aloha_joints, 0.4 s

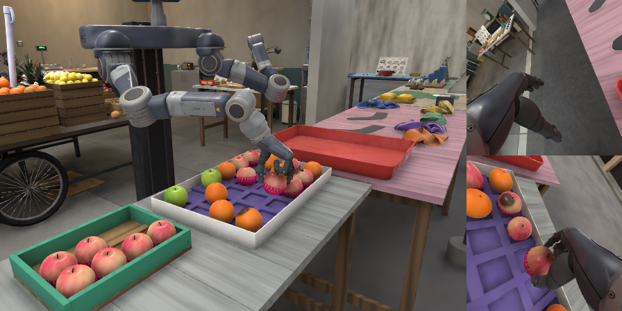R joints 8 73 -66 39 76 -62 -29, 667 -23 898, -5 -5 -100, 60 79 -7, 40, tips 15 9 124, 15 85 125, 6 44 68, -10 40 60, -21 39 55. L joints 42 72 55 118 -69 -97 -26, 43 579 1068, 0 -1 -100, 50 -87 1, 96, tips 15 12 123, 21 -106 124, 4 -106 125, -13 -107 122, -28 -104 102. Torso joints 573. Base. Camera 1243 -681 1257, -72 62 -31, 66 75 -1
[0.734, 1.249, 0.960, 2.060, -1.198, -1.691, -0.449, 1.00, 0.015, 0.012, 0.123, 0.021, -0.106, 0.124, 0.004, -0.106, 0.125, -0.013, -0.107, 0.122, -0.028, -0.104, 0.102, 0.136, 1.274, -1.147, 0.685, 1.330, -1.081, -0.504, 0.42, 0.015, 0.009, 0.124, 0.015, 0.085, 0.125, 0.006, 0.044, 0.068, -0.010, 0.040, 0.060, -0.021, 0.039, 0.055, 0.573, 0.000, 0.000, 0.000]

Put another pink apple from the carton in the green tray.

[0.734, 1.249, 0.961, 2.058, -1.197, -1.690, -0.447, 1.00, 0.015, 0.012, 0.123, 0.021, -0.106, 0.124, 0.004, -0.106, 0.125, -0.013, -0.107, 0.122, -0.028, -0.104, 0.102, 0.489, 1.268, -1.210, 1.141, 1.143, -1.152, -0.046, 0.27, 0.016, 0.029, 0.122, 0.017, 0.065, 0.123, 0.006, 0.044, 0.063, -0.010, 0.041, 0.057, -0.021, 0.040, 0.052, 0.573, 0.000, 0.000, 0.000]
